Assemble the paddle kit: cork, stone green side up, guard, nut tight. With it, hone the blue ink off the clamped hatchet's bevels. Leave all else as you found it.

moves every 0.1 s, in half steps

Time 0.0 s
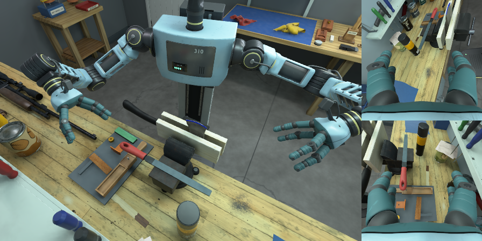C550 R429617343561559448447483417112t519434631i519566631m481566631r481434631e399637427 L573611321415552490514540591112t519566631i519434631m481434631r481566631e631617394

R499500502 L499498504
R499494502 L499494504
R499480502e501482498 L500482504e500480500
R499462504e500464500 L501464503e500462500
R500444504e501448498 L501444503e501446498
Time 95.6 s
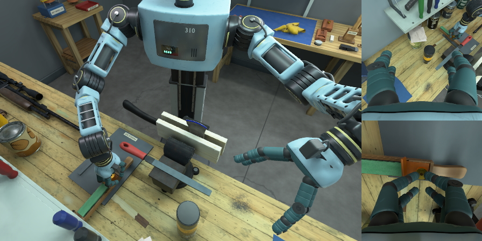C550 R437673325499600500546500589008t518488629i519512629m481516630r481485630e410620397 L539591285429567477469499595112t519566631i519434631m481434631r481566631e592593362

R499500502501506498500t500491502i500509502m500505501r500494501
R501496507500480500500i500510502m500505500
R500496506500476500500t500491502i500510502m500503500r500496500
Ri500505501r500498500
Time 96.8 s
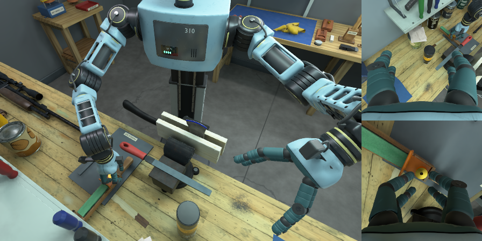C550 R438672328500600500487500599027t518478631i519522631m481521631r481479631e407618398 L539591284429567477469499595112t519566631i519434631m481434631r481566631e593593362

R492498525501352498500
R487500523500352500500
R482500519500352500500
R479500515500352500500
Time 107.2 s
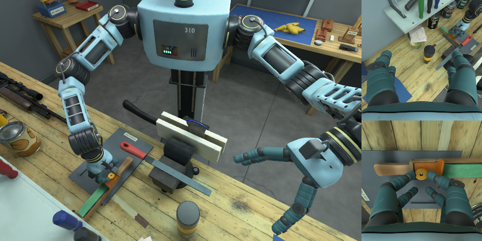C550 R429674329500600500448500414018t519482630i519517630m481513629r481486629e399609400 L539591284429567477469499595112t519566631i519434631m481434631r481566631e593592362

R505502509500548500500t500518492i500474487m500475488r500524488
R510502513500586500500t500514495i500478490m500486493r500514493
R514504514500616500500t500511497i500483493m500494498r500506498
R516506513500628500500t500505499i500491497m500498499r500503499
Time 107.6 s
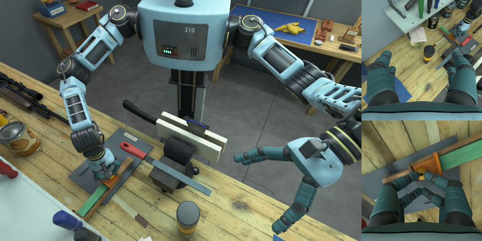C550 R431673331500600500415500447007t519488628i519511628m481506626r481494626e399611400 L539591285429567477469499595112t519566631i519434631m481434631r481566631e593592362

R518506509500630500500t500504500i500493498m500499500r500502500
R519508506500632500500t500501500i500496499m500502501r500498501
R521508502502632501500t500499501i500499500m500504502r500496502
R520508499502632501500t500498501i500501500m500505502r500495502
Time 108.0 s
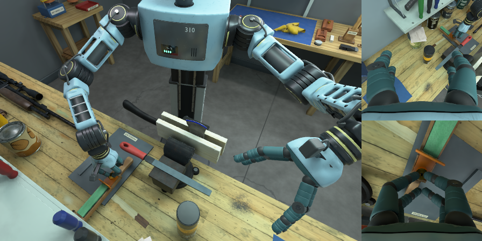C550 R434673332500600499402500518007t519488629i519511629m481508628r481491628e400613401 L539591285429567477469499595112t519566631i519434631m481434631r481566631e592592362

R519508495502632501500t500497501i500502501m500506502r500494502
R516508491500632500500t500496502i500503502m500505502r500495502e529526492
R513508488501632498500i500504502m500504502r500495502
R512508486501632498500t500495502m500503501
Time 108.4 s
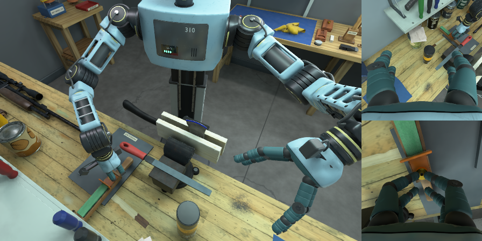C550 R437673330500600499440501580007t518488629i519512629m481514630r481485630e404617400 L539591285429567477469499595112t519566631i519434631m481434631r481566631e592592362

R509508484501632498500i500505502m500503501
R505508483501632498500r500498500
R501508481501632498500
R498508484501626498500t500495502
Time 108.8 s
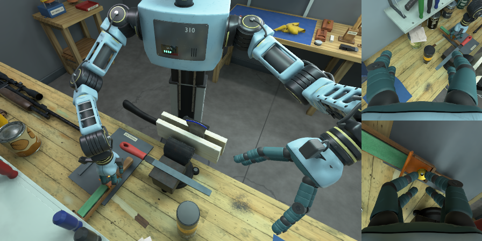C550 R438673326500600500511500599011t518485630i519513629m481516631r481483630e408619398 L539591285429567477469499595112t519566631i519434631m481434631r481566631e592592362

R498508488500592500500t500496502i500505502m500502500r500498500
R498506495500548500500t500496501i500507502m500504500r500497501
R501500503500504500500t500496500i500508502m500505500r500496500
R501494507500478500500i500509502r500497500
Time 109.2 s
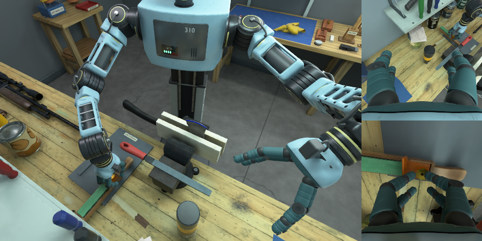C550 R437673325499600500536500593017t518480631i519514629m481520631r481480631e410620397 L539591284429567477469499595112t519566631i519434631m481434631r481566631e593592362

R501494507500476500500t500498500i500510503r500498500
Ri500510503
Ri500503501
hold
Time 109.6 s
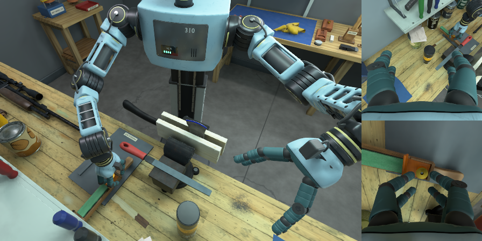C550 R438672326499600500528500596027t518479631i519523631m481521631r481479631e410619397 L539591284429567477469499595112t519566631i519434631m481434631r481566631e593592362

Ri500498499
hold
R499498508501476498500i500499500
R500498515501432498500e491500505
R498498521498392499500
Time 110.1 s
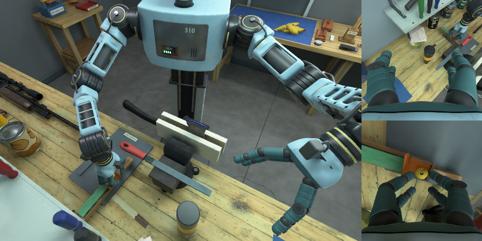C550 R438672326500600500515500599026t518479631i519521631m481521631r481479631e409619397 L539591284429567477469499595112t519566631i519434631m481434631r481566631e593593362

R497500525498368499500
R492500525500360500500
R487500523500358500500
R484500519500358500500
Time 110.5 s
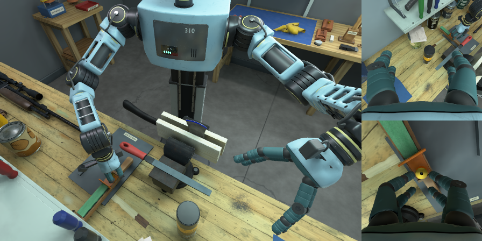C550 R437672330500600500441500581026t518479631i519521631m481521631r481479631e404617400 L539591284429567477469499595112t519566631i519434631m481434631r481566631e593593362

R481498514500358500500
R480500513500358500500
R477504508500358500500
R481508505501382498500
